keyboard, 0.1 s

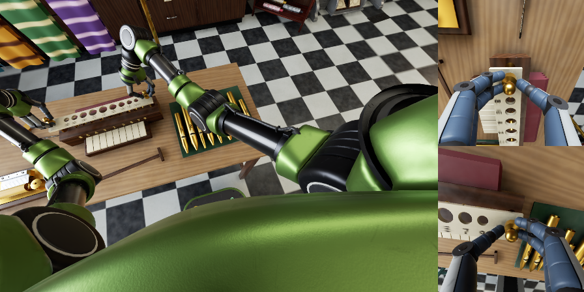R -323 602 485, 1 100 0, 83 -1 56, 16, tips 0 -18 144, 12 15 146, -12 16 146. L -697 602 352, 0 100 -1, -24 1 97, 16, tips 0 16 144, 12 -18 146, -12 -16 146. Base. Head -16 68. Camera 751, 0 93 37, 100 0 0

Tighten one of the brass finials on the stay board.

R> e12 x15 middle 0 -1 0 L> e12 x15
